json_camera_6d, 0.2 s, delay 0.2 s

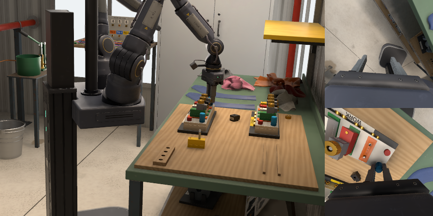R 204 -38 1949, -4 96 27, -37 -27 89, 20. L -97 -270 2406, -5 96 27, 54 25 -80, 70. Base. Camera 562, 4 -96 -27
{"right": {"position": [0.204, -0.038, 1.949], "rotation": [-0.929, 0.062, -0.365, -0.368, -0.271, 0.890], "gripper": 0.020}, "left": {"position": [-0.097, -0.270, 2.406], "rotation": [0.842, -0.109, 0.528, 0.537, 0.253, -0.805], "gripper": 0.070}, "base": [0.000, 0.000, 0.000]}

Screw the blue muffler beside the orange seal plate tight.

{"right": {"position": [0.204, -0.038, 1.948], "rotation": [-0.929, 0.061, -0.366, -0.368, -0.270, 0.890], "gripper": 0.035}, "left": {"position": [-0.097, -0.270, 2.405], "rotation": [0.842, -0.110, 0.528, 0.537, 0.254, -0.805], "gripper": 0.070}, "base": [0.000, 0.000, 0.000]}
